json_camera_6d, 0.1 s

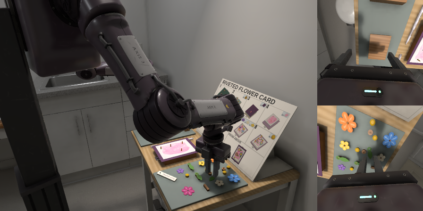R 190 236 782, 6 93 37, 70 22 -68, 21. L -28 60 1138, 6 92 38, 33 34 -88, 110. Base. Camera 567, -6 -93 -37
{"right": {"position": [0.190, 0.236, 0.782], "rotation": [0.709, -0.304, 0.636, 0.702, 0.223, -0.676], "gripper": 0.021}, "left": {"position": [-0.028, 0.060, 1.138], "rotation": [0.941, -0.179, 0.286, 0.332, 0.339, -0.880], "gripper": 0.110}, "base": [0.000, 0.000, 0.000]}

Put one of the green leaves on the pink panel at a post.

{"right": {"position": [0.190, 0.243, 0.785], "rotation": [0.703, -0.305, 0.642, 0.708, 0.221, -0.670], "gripper": 0.021}, "left": {"position": [-0.028, 0.060, 1.138], "rotation": [0.941, -0.180, 0.286, 0.332, 0.339, -0.880], "gripper": 0.110}, "base": [0.000, 0.000, 0.000]}
